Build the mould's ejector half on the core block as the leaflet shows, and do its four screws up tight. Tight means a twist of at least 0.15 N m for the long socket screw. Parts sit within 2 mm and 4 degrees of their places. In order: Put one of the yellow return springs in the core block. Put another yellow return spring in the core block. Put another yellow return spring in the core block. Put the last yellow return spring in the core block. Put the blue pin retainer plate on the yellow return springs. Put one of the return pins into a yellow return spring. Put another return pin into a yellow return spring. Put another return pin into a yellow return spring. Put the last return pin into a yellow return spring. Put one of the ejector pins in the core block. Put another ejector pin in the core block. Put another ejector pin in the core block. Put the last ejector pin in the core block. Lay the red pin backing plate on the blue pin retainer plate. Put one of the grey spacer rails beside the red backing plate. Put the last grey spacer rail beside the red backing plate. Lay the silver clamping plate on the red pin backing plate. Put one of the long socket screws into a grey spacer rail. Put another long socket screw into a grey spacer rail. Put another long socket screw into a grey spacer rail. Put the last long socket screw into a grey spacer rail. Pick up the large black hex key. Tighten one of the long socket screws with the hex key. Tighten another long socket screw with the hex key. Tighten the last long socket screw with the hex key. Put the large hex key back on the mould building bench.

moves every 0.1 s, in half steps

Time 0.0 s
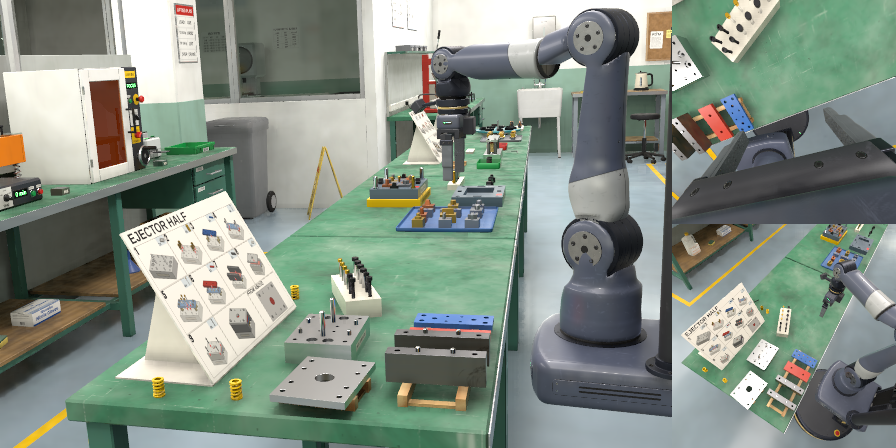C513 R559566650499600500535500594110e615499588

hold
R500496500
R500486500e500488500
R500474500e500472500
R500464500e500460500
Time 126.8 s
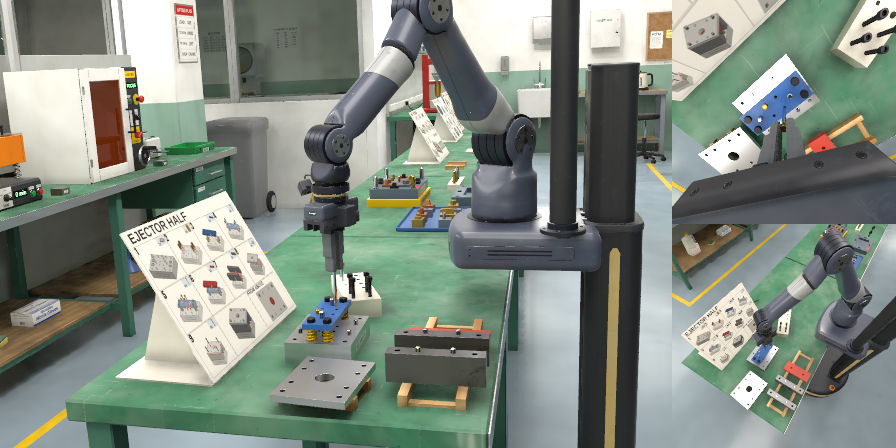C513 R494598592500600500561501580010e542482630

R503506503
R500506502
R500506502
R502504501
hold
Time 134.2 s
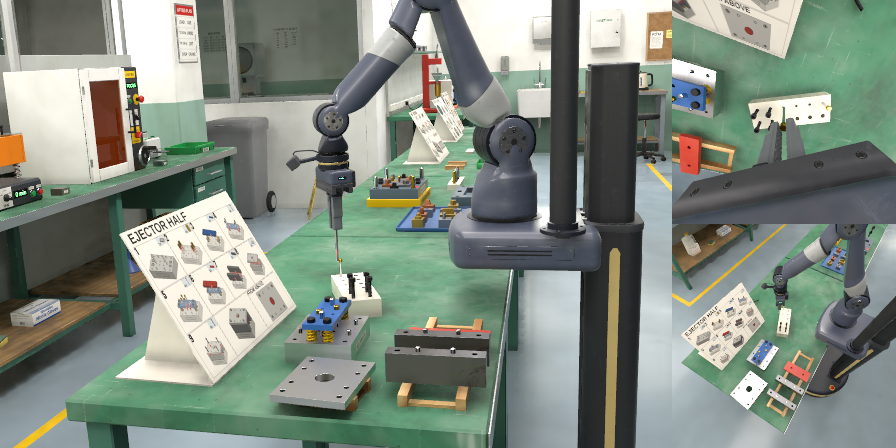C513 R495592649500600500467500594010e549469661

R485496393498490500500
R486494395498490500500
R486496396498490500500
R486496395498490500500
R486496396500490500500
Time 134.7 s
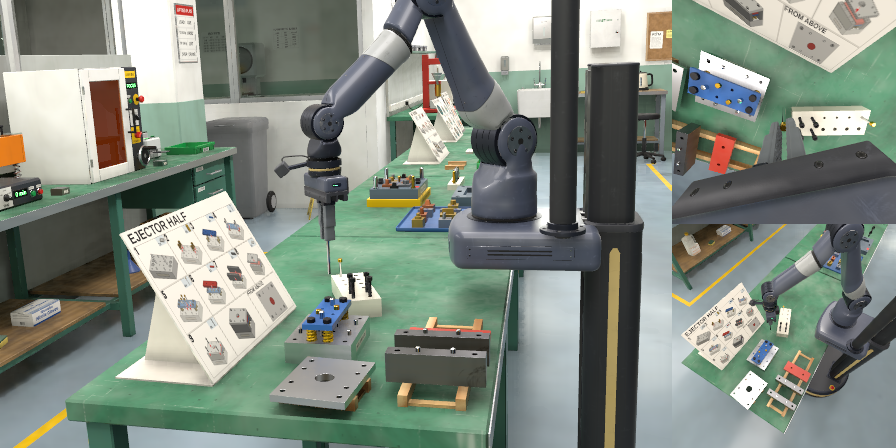C513 R491590620500600500458500591010e546473648

R486494395500490500500
R486496396498492500500
R487508402498490500500
R491524418498490500500
R495536452498494500500
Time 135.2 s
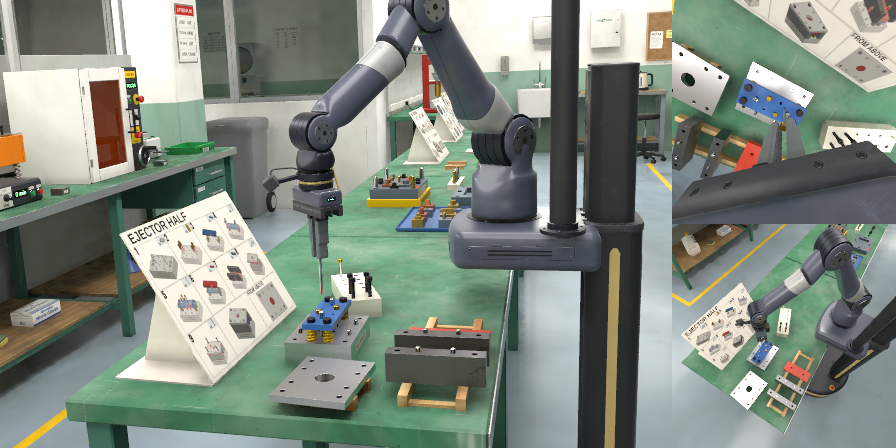C513 R488593595500600500451500587010e541481633

R499538486
R500524502
hold
hold
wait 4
R502502501
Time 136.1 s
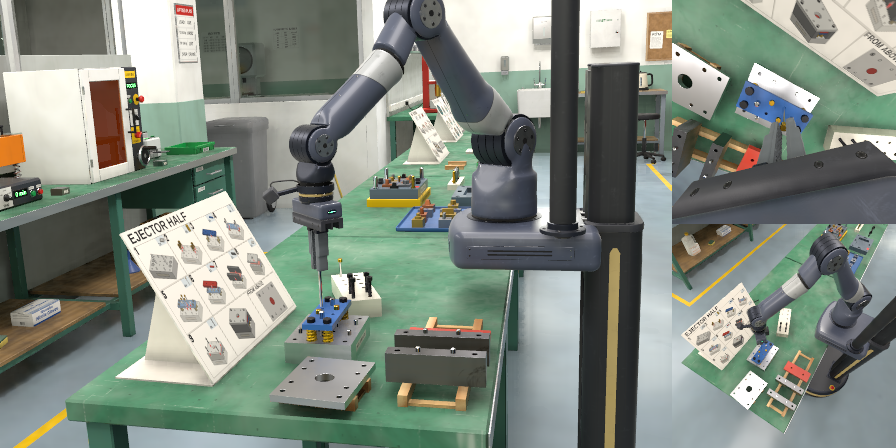C513 R487598593500600500450500587010e539484631

R505504503
R503506503
R502504501
R502506501
R502504501
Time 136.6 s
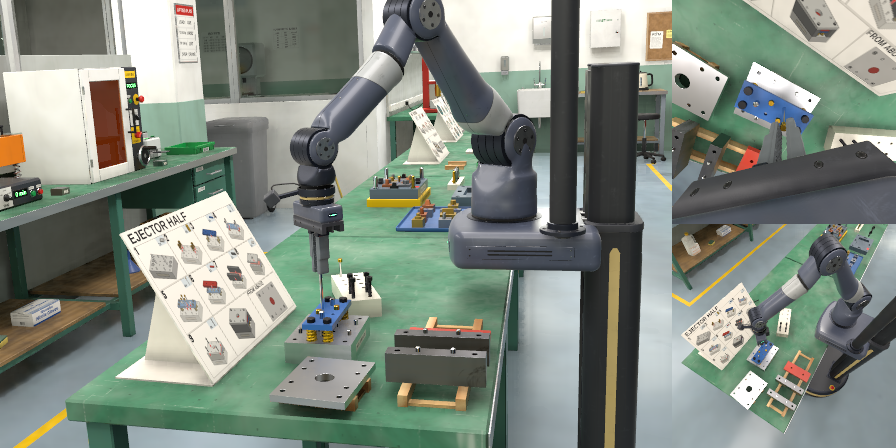C513 R488600594500600500450500587010e538484631

R500504502
R500500502
hold
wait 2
R502516501
R502534501
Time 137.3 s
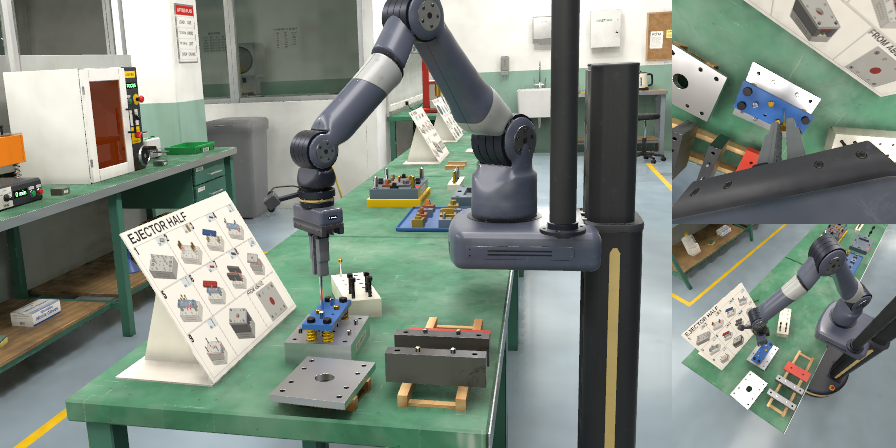C513 R488602594500600500450500587010e537485630

R502548501
R502552501500498500500
R502550501
R502542501
R502528501
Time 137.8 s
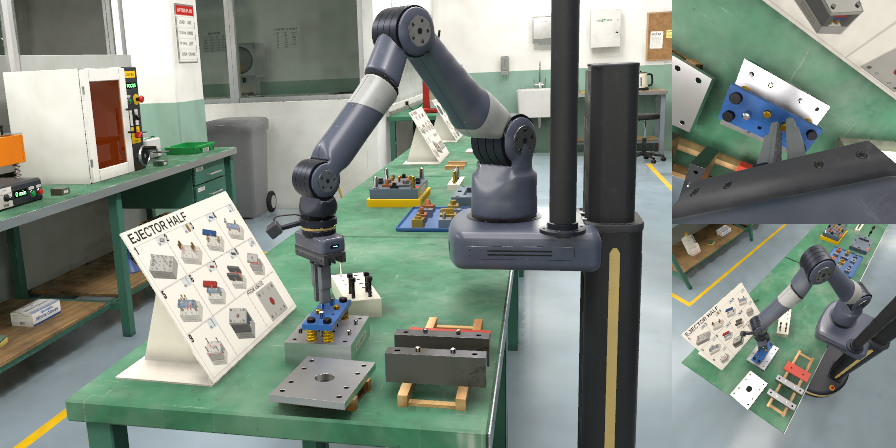C513 R488615594500600500449500586010e532492626

R502516501
R502506501
hold
hold
R502500501500500500514
R502500501500500500507
